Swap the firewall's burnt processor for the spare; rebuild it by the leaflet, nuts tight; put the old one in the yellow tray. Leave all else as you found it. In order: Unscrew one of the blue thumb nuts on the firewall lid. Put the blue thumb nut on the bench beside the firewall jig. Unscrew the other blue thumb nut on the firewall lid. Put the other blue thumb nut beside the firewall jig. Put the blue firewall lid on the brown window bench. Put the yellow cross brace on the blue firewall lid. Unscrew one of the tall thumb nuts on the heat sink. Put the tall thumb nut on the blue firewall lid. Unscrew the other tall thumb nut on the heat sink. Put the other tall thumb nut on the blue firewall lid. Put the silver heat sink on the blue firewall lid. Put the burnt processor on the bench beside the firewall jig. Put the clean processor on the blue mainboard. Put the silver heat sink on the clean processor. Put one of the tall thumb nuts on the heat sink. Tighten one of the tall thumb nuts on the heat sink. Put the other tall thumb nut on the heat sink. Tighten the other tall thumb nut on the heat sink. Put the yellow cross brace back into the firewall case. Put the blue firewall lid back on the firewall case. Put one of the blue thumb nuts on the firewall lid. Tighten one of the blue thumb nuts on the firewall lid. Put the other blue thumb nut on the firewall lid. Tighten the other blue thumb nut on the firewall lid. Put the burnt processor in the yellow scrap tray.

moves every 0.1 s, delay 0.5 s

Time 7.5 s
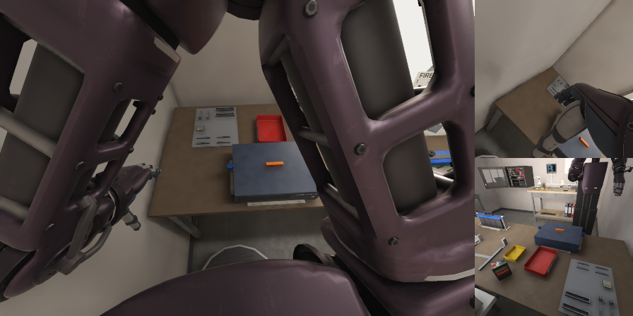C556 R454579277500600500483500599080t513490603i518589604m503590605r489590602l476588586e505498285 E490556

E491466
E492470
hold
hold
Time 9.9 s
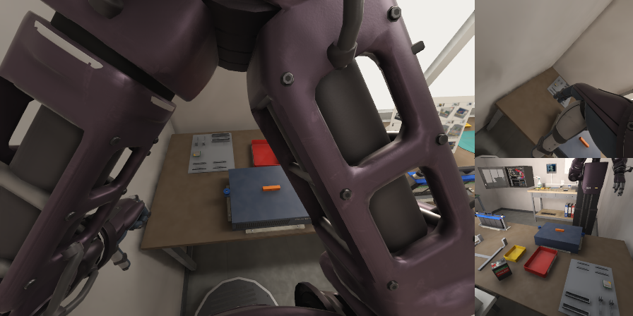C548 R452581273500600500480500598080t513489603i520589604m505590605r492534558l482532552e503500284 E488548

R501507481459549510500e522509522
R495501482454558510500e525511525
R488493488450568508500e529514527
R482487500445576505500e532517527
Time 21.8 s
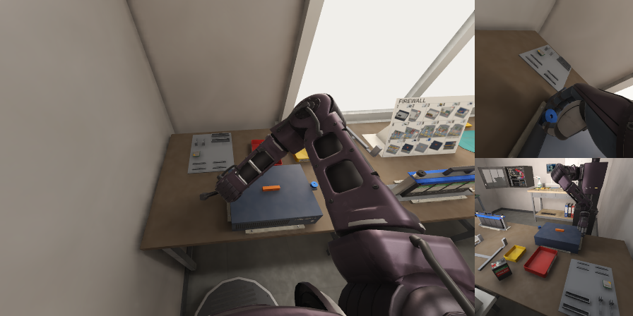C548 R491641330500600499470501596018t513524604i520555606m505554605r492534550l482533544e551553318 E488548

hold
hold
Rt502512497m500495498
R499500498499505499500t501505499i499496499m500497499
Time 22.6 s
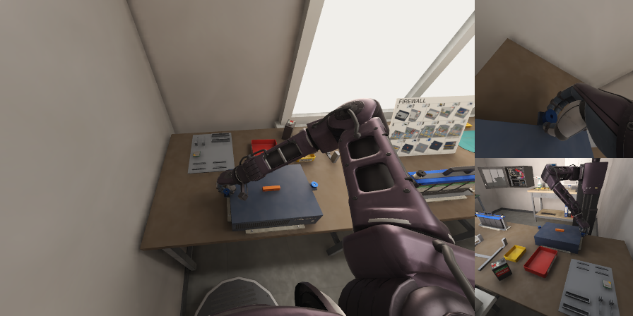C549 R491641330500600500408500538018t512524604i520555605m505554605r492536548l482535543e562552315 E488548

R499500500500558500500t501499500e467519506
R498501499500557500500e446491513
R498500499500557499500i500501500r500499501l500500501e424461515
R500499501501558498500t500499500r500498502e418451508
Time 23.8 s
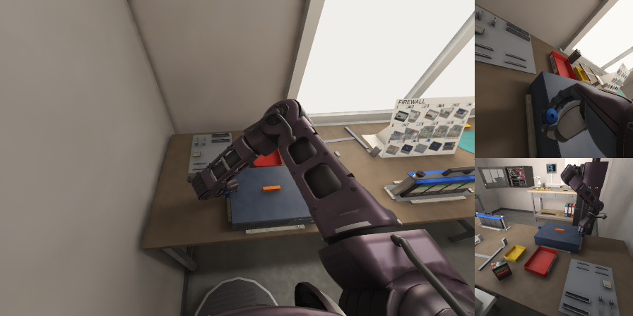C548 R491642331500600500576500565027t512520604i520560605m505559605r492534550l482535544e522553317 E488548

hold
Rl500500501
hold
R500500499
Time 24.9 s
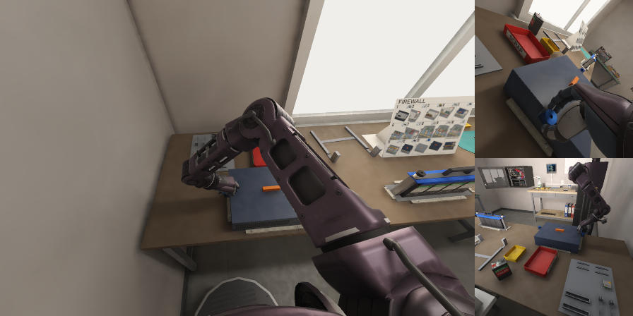C548 R491641330500600500596500529028t512519604i520560605m506560605r492534555l482533550e516552315 E488548

Ri500499500
R500500499500496500500m500495500
R499499499501477500500t501504499i499497499m500499499
R499499499501457500500t501509499i499494499m500498499r500500498l500500499
R499499499500447500500t501510498m500497498l501500498e517489504
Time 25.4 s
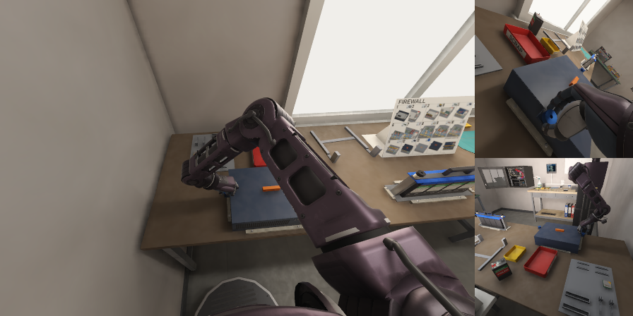C548 R491641330500600500595500530021t512521604i520555606m505555605r492534555l482533550e516552315 E488548

R499500499499445500500t501510498i499493498m500496498r500500497e537501509
R499500499499444500500t500510498i499492498m499495498l501500498e551511510
R499499499500444501500t500511497i498491497m499494498r500500498l500500498e552510506
R499499498500444501500t501513497i498490497r500500498l500500498e558511503
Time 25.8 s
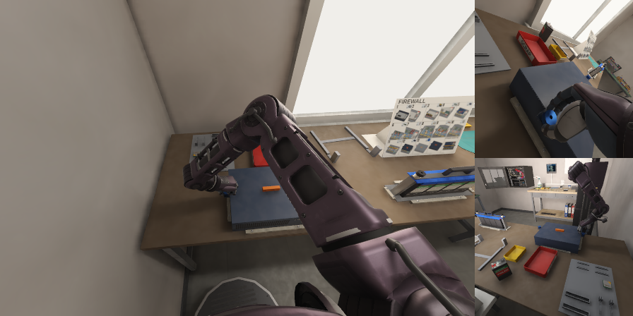C548 R492641331500600500581500558019t513521604i520554606m505553605r492534555l482533549e518549315 E488548

R499499498500445501500r500500498l500500498e563516498
R499500498500444501500t501512497r500500498
R500500497500444500500r500500498l500501498
R500500498500444500500e535502492
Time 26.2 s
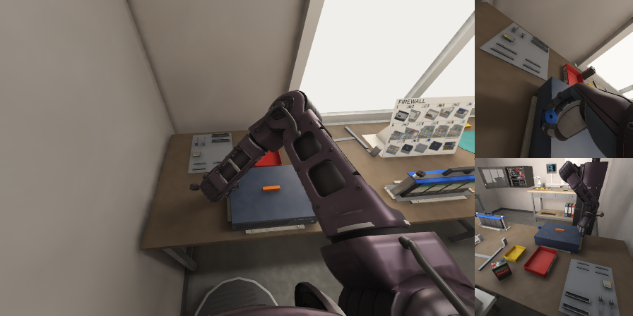C548 R491640330500600499513501599018t513523604i520554606m505553605r492534552l483533547e535549318 E488548

R500500498500448500500e531511492
R501499498500467502500m501493497r499501499l500501499
hold
hold
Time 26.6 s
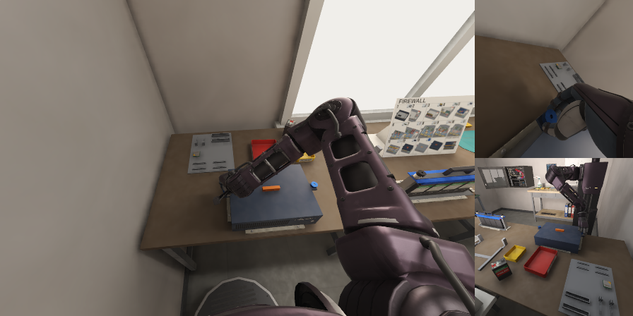C549 R491641330501600500438501578018t512523604i520555606m504553605r492534549l482533545e555551317 E488548

hold
R500499498500500500500r500501499
hold
hold
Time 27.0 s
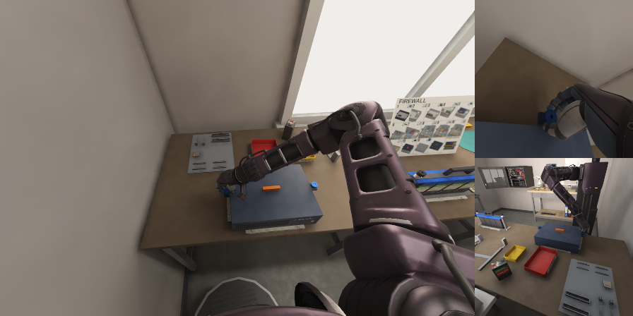C549 R491641330500600500408500539018t512524604i520554606m505554605r492534548l482535543e563553315 E488548

hold
Rt502509497i499491497m499494497r500501500
R500500498499506499500t501504499i500496499m500497499
R500501498499524499500t500499500i500501500m500501500r500499500
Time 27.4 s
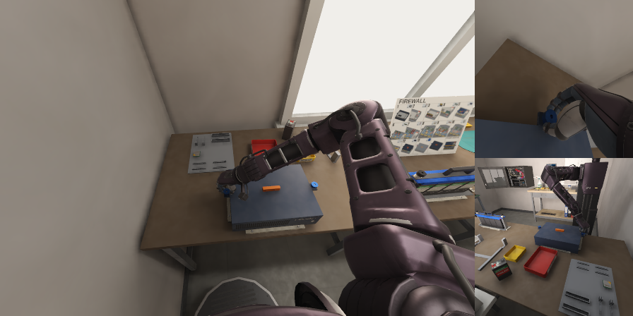C549 R491641330500600501407499538018t511524604i520554606m506554605r491535547l482535543e563553315 E488548

R500500498499544500500t500497500i499503500m501503500r500499500e511537494
R501500499499556500500t501496500i499505500m500504500
R500500501500558500500t501497500e483532501
R499500501500555500500t500499500i500502500e470521505
R498501499500552500500i500503500m500501500r500500501l500500501e456499511
R498501498500553499500t501500501i500501500r500500503l500500502e432465516
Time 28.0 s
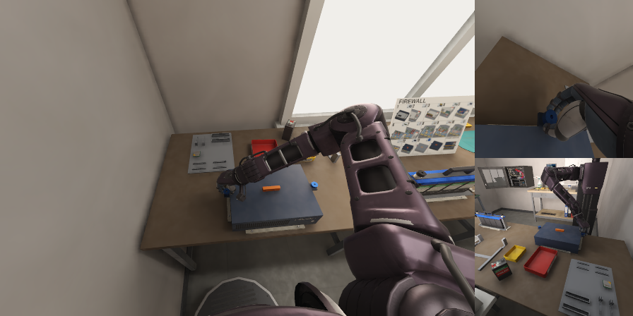C548 R491641330500600500417500556021t510522604i520555606m505556606r492535547l482535543e566561314 E488548

R500500500500555499500r500499503l500499502e421450511
R501498502501558498500t501500500r500500502l501498504e426459501
R501497501501559498500r500498503
R501498500501558499500l500499503
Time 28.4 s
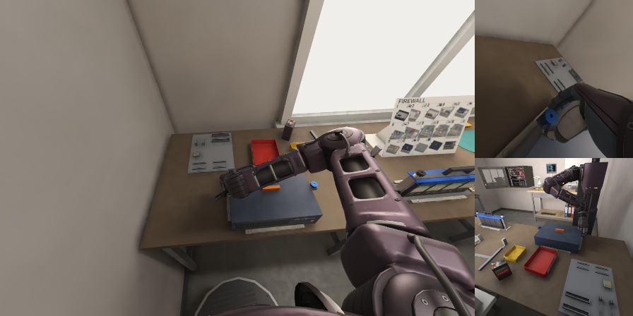C548 R491641330499600499481501598027t511519604i520560606m505559605r492535547l482535543e555568316 E488548

R501499499501557499500i500499499r500499503l500500502
R499499499500541499500e474496493
R498499499500519500500l500500501
R499499499r500501501l500500501
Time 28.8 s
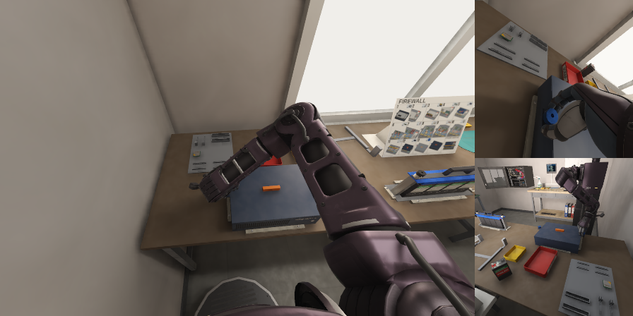C548 R491642330499600499556501583028t512519605i520561606m506560606r492534551l482533546e527554318 E488548

hold
Rr500501501
Rr500500501
Rt500504500i500496500m500494499
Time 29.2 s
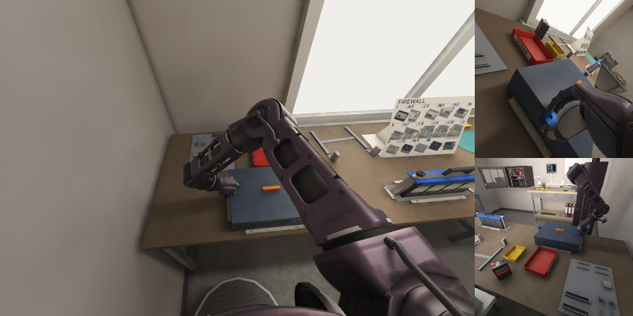C548 R491642330500600500595500530028t512519604i519560605m506560606r492533554l482533549e517553315 E488548

hold
R500500499t500504500i500496500m500495500
Rt500499500i500496500m500496500
Ri500496500m500501500
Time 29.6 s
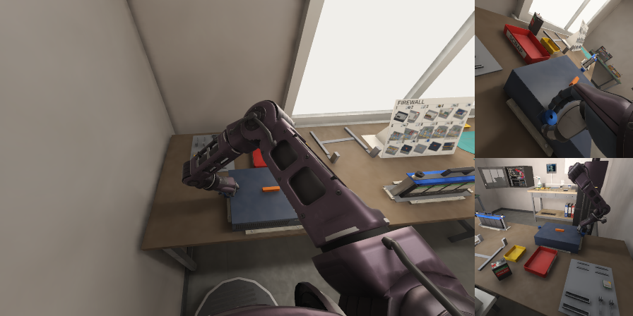C548 R491642331499600500596501529028t512519604i520560605m506560606r492534555l482533550e517553315 E488548

R500500499500499499500t501502500i500501500m500499500
R499500499500492499500t501509498i500499499m500497499r500500499
R499500499500473500500t501512497i500498499m499495498r500500497l501500498
R500499499500455500500t501509498i500497499
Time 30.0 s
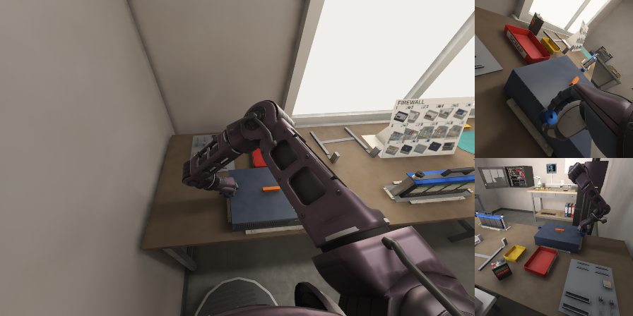C548 R491642331499600500596501530021t512521605i520555605m506554605r492534555l482533550e517553315 E488548

R500499499500446500500t500509498i499495499m500495498r500500497l501500498e521487505
R500499499500444500500t500510498l500500498e536501508
R500500499500444501500t500512497i499494499m500494498r500500498l500500498e552513509
R500499499500445501500t500513496i499493498r500500498l500500498e555512506
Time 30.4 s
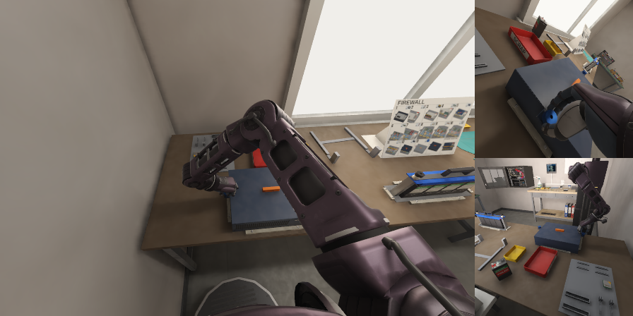C548 R491643331500600500589500545019t513523604i520555605m505554605r492534554l482533549e517552315 E488548

R500499499500445501500t499513496r500500498e558510502
R499500498500444500500r500500498l500501498
R499500498500444500500r500501498
R500500498500444500500
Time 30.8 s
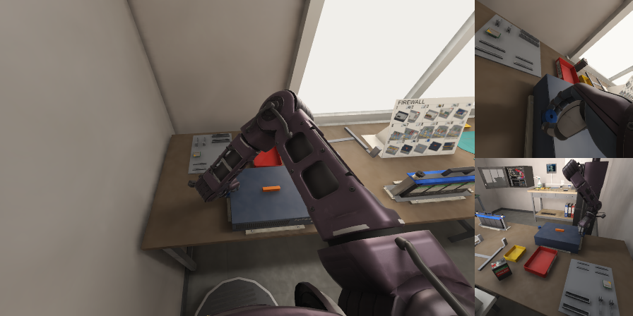C548 R491641331500600499529500596018t513523604i520555605m505554605r492534551l482533546e531550318 E488548

R500500499499444500500e541506492
R500499499499451500500e537517492
R500499499500471502500m500492497r499501499l500501499
hold
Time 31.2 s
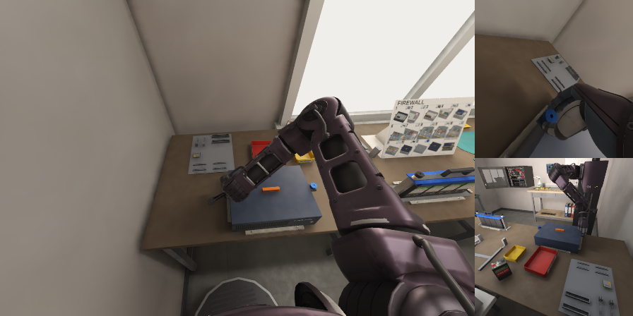C548 R491643330501600500451501587018t513524604i519555605m505554605r492534549l482534544e550552318 E488548

R499499499
hold
Rt500508498i500495499m500495498r500501500
Rt500502500i500499500m500499500r500501500
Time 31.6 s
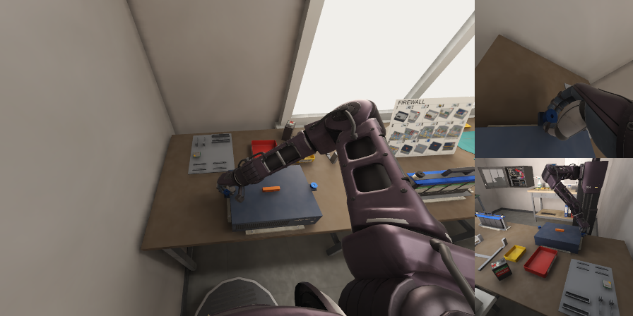C549 R491642330500600500408500540018t512524604i519555605m505554605r492535548l482534544e562554315 E488548

R499500499500508500500t500498500i500502500m500502500r500499500
R499500499499528500500t500497500i500504500m500503500r500499500e512525495
R500500499499546500500m500503500
R500499500500555500500i500501500e496536497
R500500500501558500500
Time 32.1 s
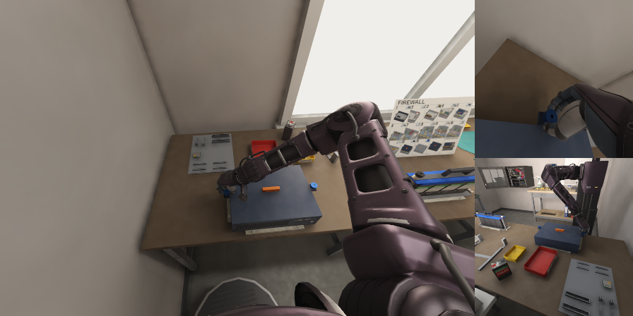C549 R491642330500600500408500538019t512523604i520556605m505555605r491536547l482535543e562554315 E488548

R498500499501558499500e464517507
R497501498499557499500t501499500m500501500r500500502l500499501e442484515
R498500499500556499500i500501500r500499505l500498505e421457515
R500499501501557499500t501499500e420455506
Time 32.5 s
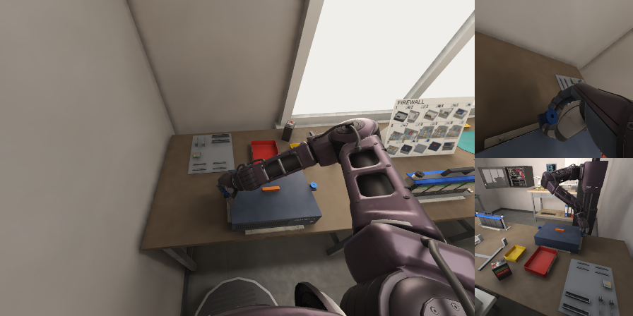C548 R491642330500600499441501581025t511521604i520559605m505558606r491535547l482535543e564566314 E488548

R501497502502558498500r500500503e432466498
R501497500501557499500r500500502e448482493
R501498499500557499500l501500501
R499499500500550499500r500500502l501500501
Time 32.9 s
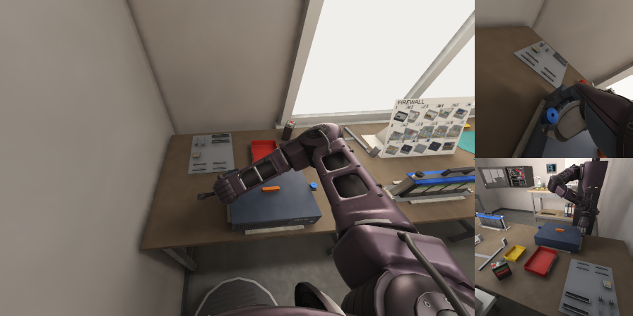C548 R491643330499600498518502598026t512520604i520559605m505560606r492534550l482534545e543562318 E488548

R498500499500529500500l501500501
Rl500500501
R500499499500501500500r500500501l500500501
Rt500499501
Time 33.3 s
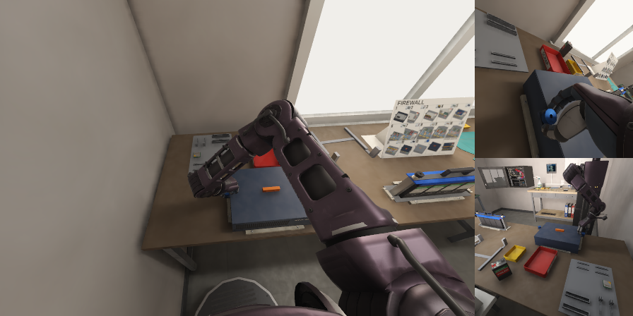C548 R492643331499600500585500553027t513520604i520560605m505560606r492534553l482533548e521554317 E488548

hold
Rt500504500i500495500m501494500
Rt500506500
Rt500506500i500495500m500494500
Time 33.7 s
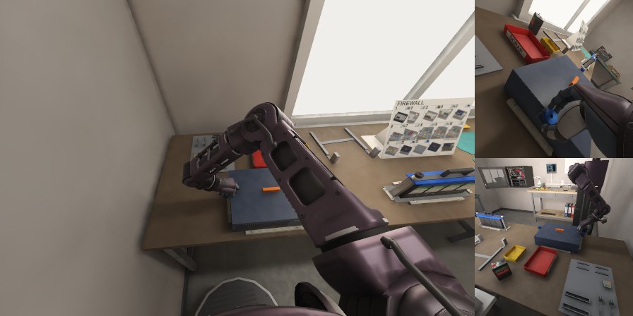C548 R491643330499600500596501529027t513520604i520560605m505560606r492534555l482533550e517555315 E488548

Rt500500499i500495500
Rt500503499i500499500m500497499
R500500499500499500500t501510498i499497499m500495498r500500499l500500499
R500500499500492500500t502516496i499495498m500493497r500500497l501500498
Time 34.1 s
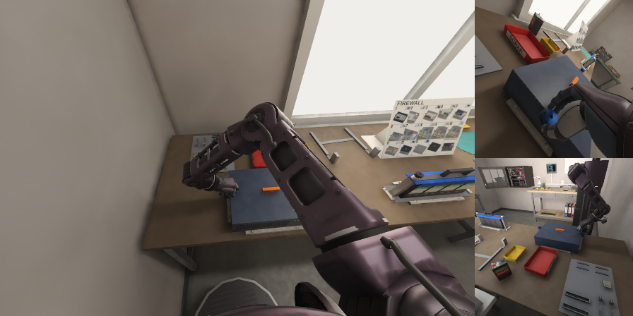C548 R491643330500600500596500529022t512521605i520556605m506555606r492534555l482533550e517555315 E488548

R500499499500473500500t502517496i499493498
R500499500500455500500t501517495i499492498m499492497r500500498l501500498
R500499500500446500500r500500498l500500498e518486504
R500500499500444500500r500500498l500500498e533499507
R500500499500444500500m500493497r500500498l500500498e551511509
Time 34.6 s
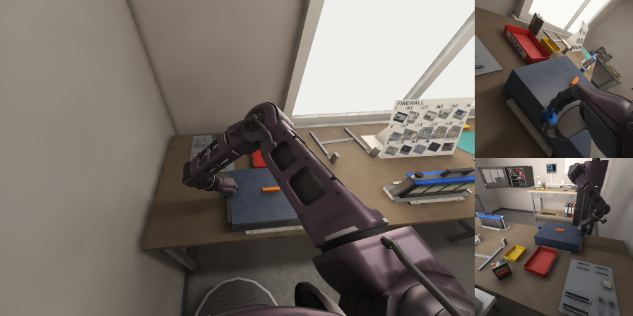C548 R491643330500600500595501531019t513522605i520554605m506554606r492534555l482533549e517554315 E488548

R500499499500445500500e554512506
R500500499500445501500t500515495r500500498l500501498e558510502
R499500498500444501500
R499500498500444501500
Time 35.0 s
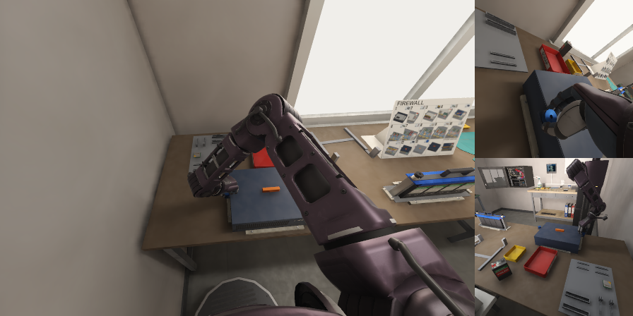C548 R492642331500600499557500582018t513523605i520554606m505553605r492534552l482533547e525549318 E488548

R499500498500444500500t499515496i499491497r500501499l500501499e550509492
R500500498500444500500e546515491
R500499499500451501500e525505494
R499499499500472501500
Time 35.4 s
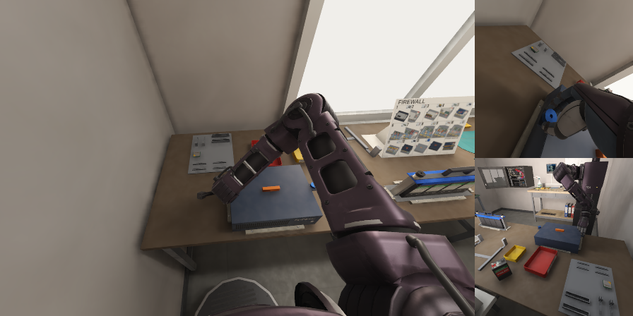C548 R491642330500600499480501598017t514524604i520555606m505553605r492534549l482533544e547553318 E488548

R499500499500490501500t501513496m500490496r500501499
hold
hold
Rt501509498i499494499m500494498
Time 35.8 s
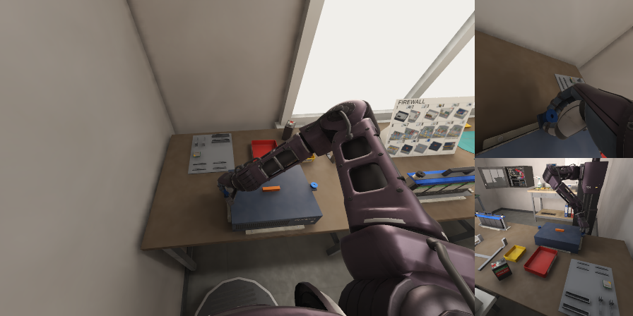C549 R491642330501600500415501553017t512525604i520555606m505554606r492535548l482535543e561553315 E488548

R499500499499505500500t500502500i500499500m500499500
R499500498499523500500t500498500i500501500m500501500
R500500499500544499500t500497500i500504500m500504500e514538493
R500500500500555500500t501496500i500505500m500505500e500538496
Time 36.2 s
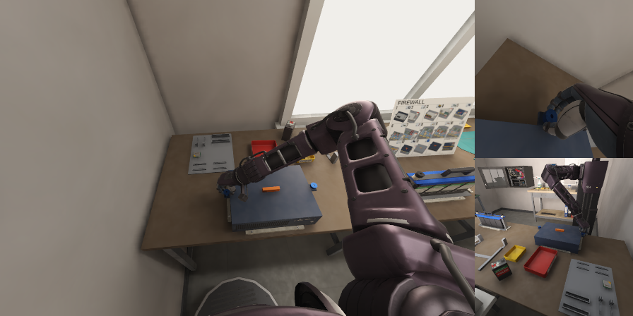C548 R491642330500600501408500538017t511524604i520555605m505554606r492535547l482535543e562553315 E488548

R500500500501557500500i500504500
R499500499500557500500r500500501e469521505
R498500499500557500500t501500500i500500499l500499503e447493513
R498500499500557499500i500499500r500499505e426461516
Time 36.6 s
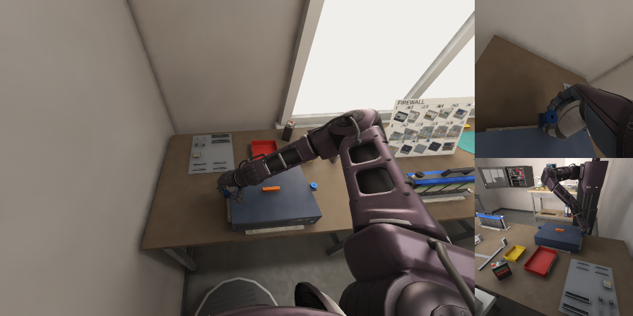C548 R491642330500600500424501565023t511522605i520557606m505557606r492535547l482535543e565561314 E488548

R499498501501558498500m500500499r500499504l501498503e418454508
R501497502502558498500l501499504e429464499
R501497501501557499500r500500502e446480494
R501499499501558499500
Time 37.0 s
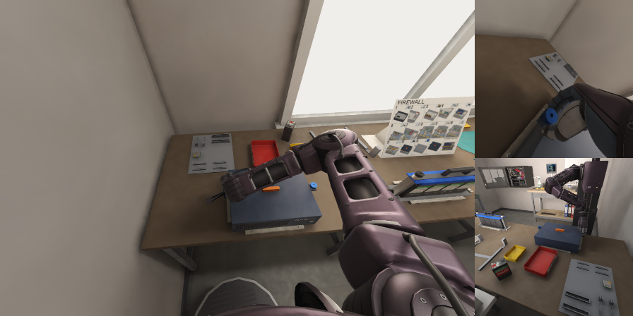C548 R491643330499600498494502600029t511518605i520560605m505560606r492535548l482534544e553568316 E488548

R499498499501553499500r500500502l500500501
R498499499500534500500l500500501
Rr500500502
R500499499500502500500
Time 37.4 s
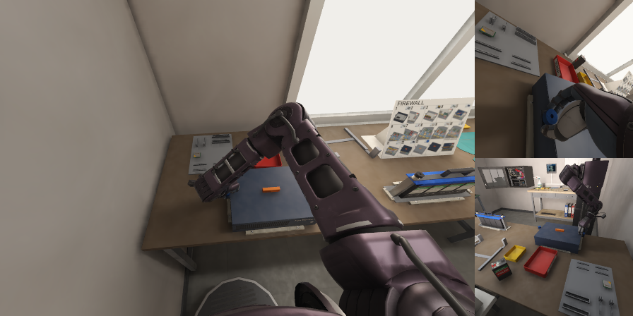C548 R492643331500600499569501572028t512519605i520559606m505560605r492534552l482533549e526554318 E488548

hold
Rt501506500i500494500m500495500
R500500499
Rt500504500i500494500m500495500e496498498
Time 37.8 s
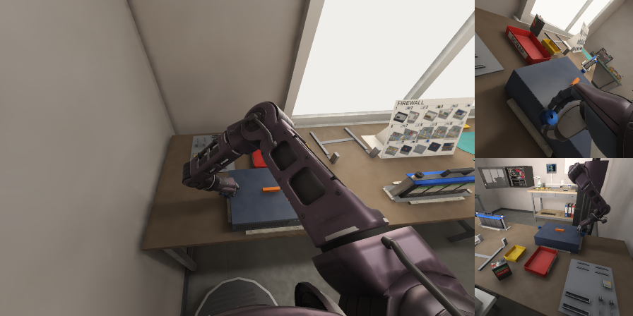C548 R491643331500600500596500529028t512519605i520559606m505560605r492534555l482533550e517554315 E488548

Rt500500499i500498499m500495500
R500500499m500495500
R500500499500499500500t501505499i500497500m500500499
R499500499500495500500t501512498i499494499m500498499r500500499l500500499
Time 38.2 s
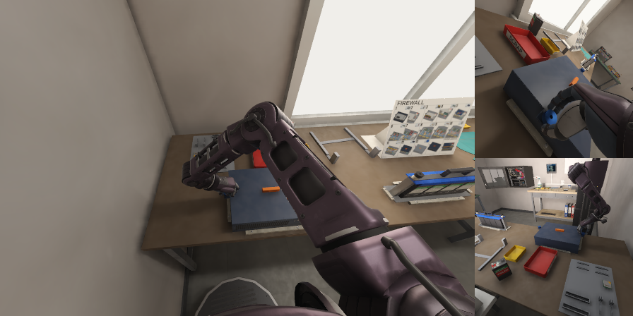C548 R491643331500600500596500529022t512521605i520555606m505556605r492534555l482533550e517554315 E488548

R499500499500477500500t501515496i499493498m500497498r500500497l500500498
R500500499500457500500t501514497l501500498
R500499499500447500500m500496498r500500498l501500498e517487504
R500500499500445500500t501514497i499492498r499500498l501500498e534500508
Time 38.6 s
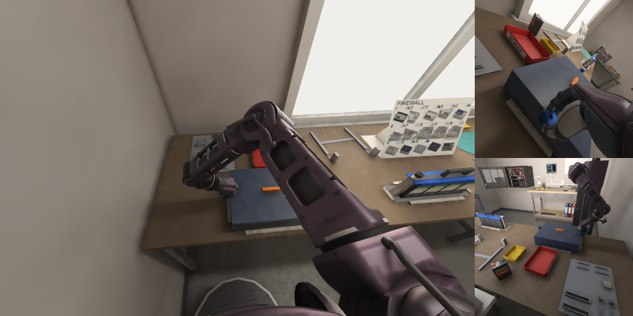C548 R491643331500600500595500530020t512520605i520554605m505553605r492534555l482533550e517554315 E488548

R500500499500445500500t501515496i498491498m500495498r499500498l500500498e548512509
R500500499500444500500t501516495i498490497m500494498r500500498l500500498e554511507
R500500499500444501500r500500498l500500498e558509503
R499500499500444501500r500500498
